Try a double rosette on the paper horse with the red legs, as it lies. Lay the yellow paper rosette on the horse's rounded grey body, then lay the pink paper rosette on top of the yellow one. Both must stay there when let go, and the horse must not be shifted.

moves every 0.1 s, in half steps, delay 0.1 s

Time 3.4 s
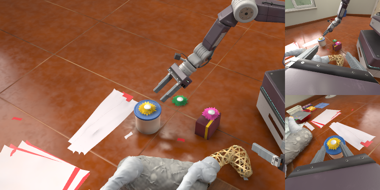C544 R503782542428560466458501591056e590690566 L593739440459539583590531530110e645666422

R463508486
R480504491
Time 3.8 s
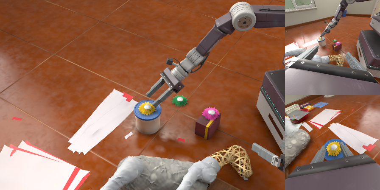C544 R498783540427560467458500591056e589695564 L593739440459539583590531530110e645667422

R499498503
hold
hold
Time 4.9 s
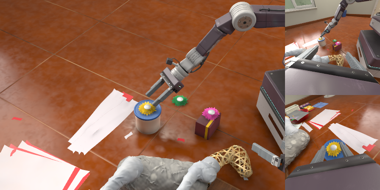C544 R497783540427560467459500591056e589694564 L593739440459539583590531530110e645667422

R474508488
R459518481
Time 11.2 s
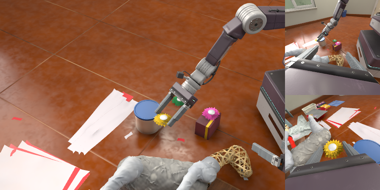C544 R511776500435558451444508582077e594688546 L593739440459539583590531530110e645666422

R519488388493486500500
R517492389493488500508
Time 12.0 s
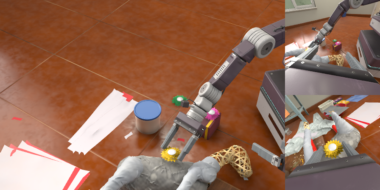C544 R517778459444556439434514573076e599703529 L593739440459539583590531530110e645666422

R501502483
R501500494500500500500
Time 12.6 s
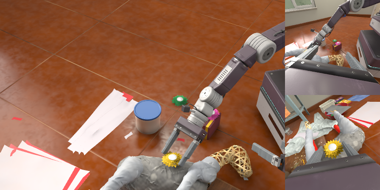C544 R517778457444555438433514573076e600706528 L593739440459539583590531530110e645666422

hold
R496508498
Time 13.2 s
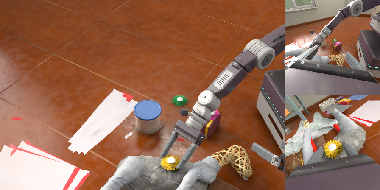C544 R515783455444556438433514573076e601716528 L593739440459539583590531530110e645666422

R497510499
R500504500
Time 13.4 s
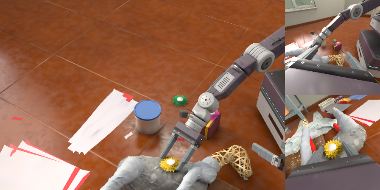C544 R515784455444555438433514573076e601717528 L593739440459539583590531530110e645666422

R500500500
hold
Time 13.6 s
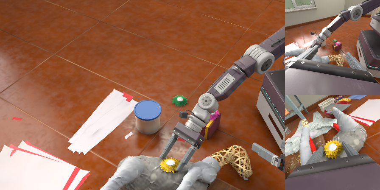C544 R515784455444555438433514573076e602720528 L593739440459539583590531530110e645666422

hold
hold
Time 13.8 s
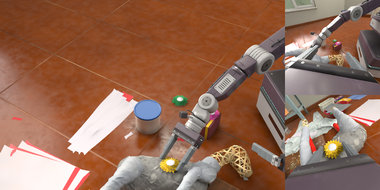C544 R515784455444555438433514573076e602720528 L593739440459539583590531530110e645666422

R501498502500500500510
R501498502500500500509
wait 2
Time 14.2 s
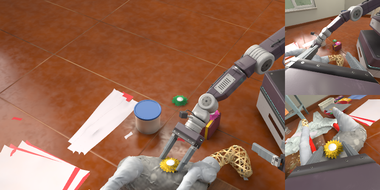C544 R515784455444555438433514573076e602720528 L593739440459539583590531530110e645666422

hold
hold
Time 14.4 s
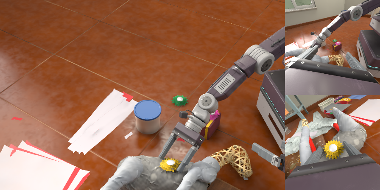C544 R515784455444555438433514573085e602720528 L593739440459539583590531530110e645666422

R503490501
R508476505
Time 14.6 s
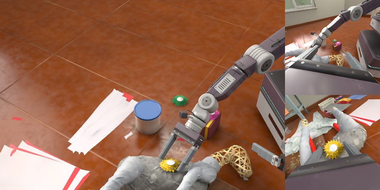C544 R515784455444555438433514573085e602720528 L593739440459539583590531530110e645666422

R516464514500500500503
R524460523
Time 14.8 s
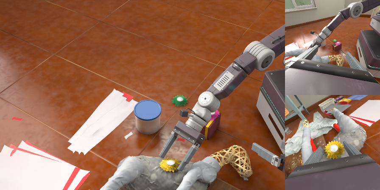C544 R516782456444555438433514573085e601715528 L593739440459539583590531530110e645666422

R530460528
R529468527
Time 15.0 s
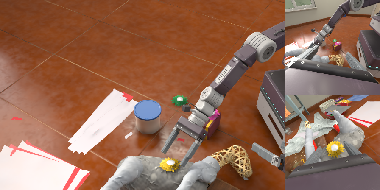C544 R519777459444555439433514573088e600700528 L593739440459538583590531530110e645667422

R524478523
R515490512
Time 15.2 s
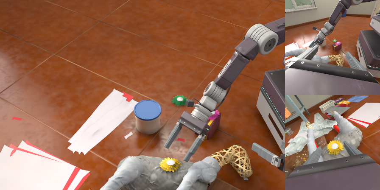C544 R521775461444555439433514573088e600696528 L593739440459538583590531530110e645667422

hold
R503498501
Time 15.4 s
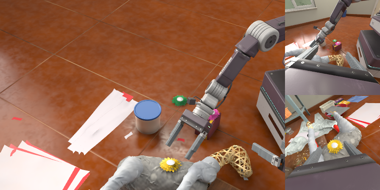C544 R522774462444555439433514573088e600693529 L593739440459538583590531530110e645667422

R503498501
hold
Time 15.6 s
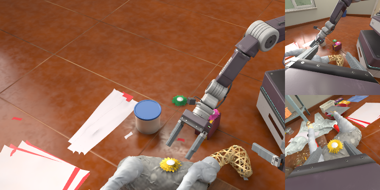C544 R522774462444556439433514573088e600693529 L593739440459539583590531530110e645666422

hold
R509498514503498501500
R518498529504496500500
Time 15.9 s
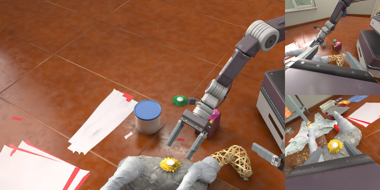C544 R522774462444556439433514573088e600693529 L593739440459539583590531530110e645666422

R529498550504494500500
R540500567506492498500
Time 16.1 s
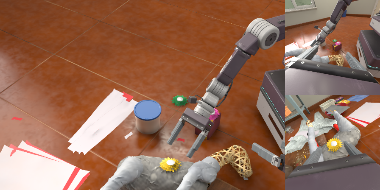C544 R525774466445557439432512572088e600688531 L593739440459538583590531530110e645666422

R549500580507492500500
R552500590509492499500
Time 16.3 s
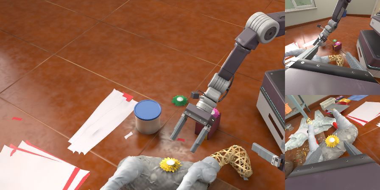C544 R529774474447558439430511571088e600682535 L593739440459538583590531530110e645667422

R556500595509490499500
R556502595508490497500
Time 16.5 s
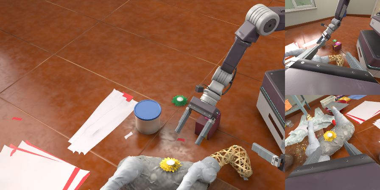C544 R533774481448560439429509570088e600679537 L593739440459538583590531530110e645667422

R557504594508490497500
R557508594509490499500
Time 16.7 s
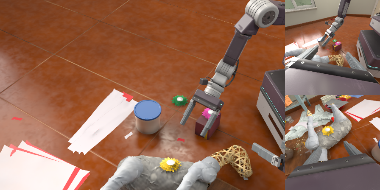C544 R541774493451562439426507567088e599673545 L593739440459538583590531530110e645667422

R557512594509490499500
R556518595510490496500
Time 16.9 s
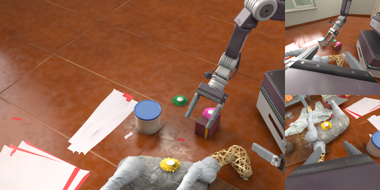C544 R545775501452564440424505565088e599672548 L593739440459538583590531530110e645667422

R555524593510490496500
R553528592508492497500
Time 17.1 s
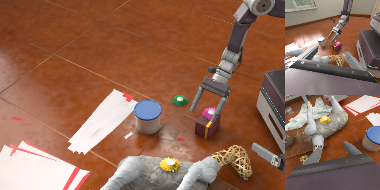C544 R551777511455566440422503563088e598670555 L593739440459538583590531530110e645667422

R554534589506492498500
R552540585506492498500
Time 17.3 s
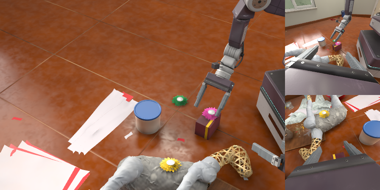C544 R557780520457568441420502560088e597671561 L593739440459538583590531530110e645667422

R546540575506494498500
R537536562
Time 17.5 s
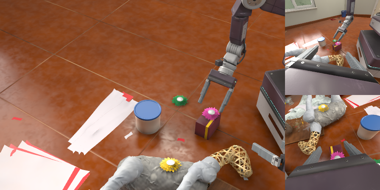C544 R562784529459569441419501558088e596673569 L593739440459538583590531530110e645667422

R526526545
R517518530
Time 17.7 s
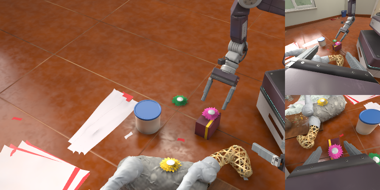C544 R567788537459570442418500557088e595677578 L593739440459539583590531530110e645667422

R510508515
hold
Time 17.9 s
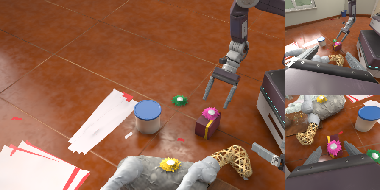C544 R568790539459570442418500557088e595678579 L593739440459539583590531530110e645667422

R501500502
hold
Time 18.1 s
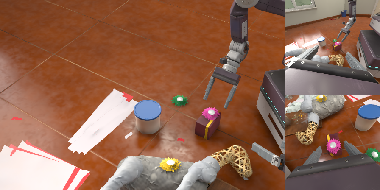C544 R569790540460571442418500557088e595679580 L593739440459539583590531530110e645667422

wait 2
R495510492
R487522483
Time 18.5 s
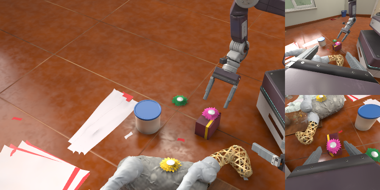C544 R569790540460571442418500557088e595679580 L593739440459539583590531530110e645667422

R482536476
R482542476
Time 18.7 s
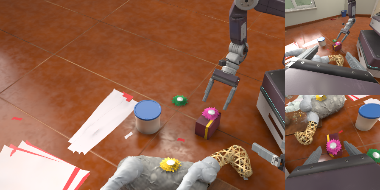C544 R567794538460571442418500557088e593683577 L593739440459539583590531530110e645667422

R485538481
R490528488
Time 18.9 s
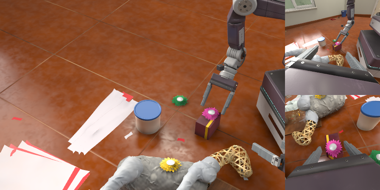C544 R565798535460571442418501557088e591688574 L593739440459539583590531530110e645666422

R497514495501500502500
hold
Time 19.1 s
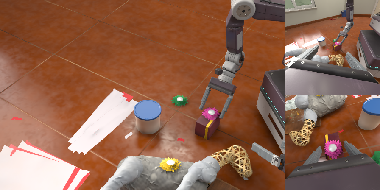C544 R564801534460571442418501557088e591690574 L593739440459539583590531530110e645666422

R500498500
R500498500500500500497
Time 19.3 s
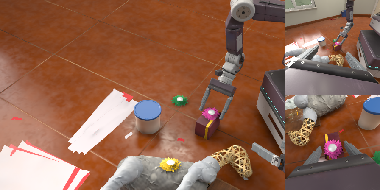C544 R564801534460571442418500557088e591690574 L593739440459539583590531530110e645667422

hold
R500498500
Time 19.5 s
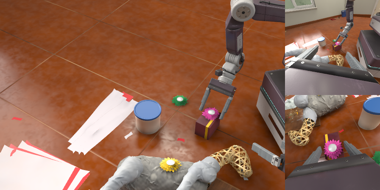C544 R564801534460571442418500557087e591689574 L593739440459539583590531530110e645667422

hold
R500498500500500500497
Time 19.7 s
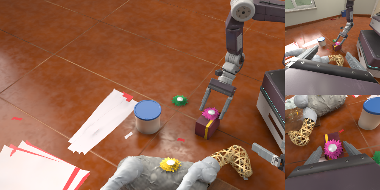C544 R564801534460571442418500557085e591689574 L593739440459539583590531530110e645667422

hold
R500500500500500500497
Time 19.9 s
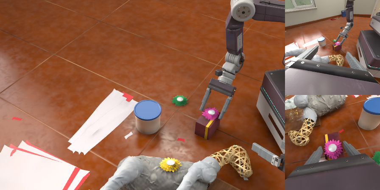C544 R564801534460571442418500557082e591689574 L593739440459539583590531530110e645667422

hold
R500498500500500500497
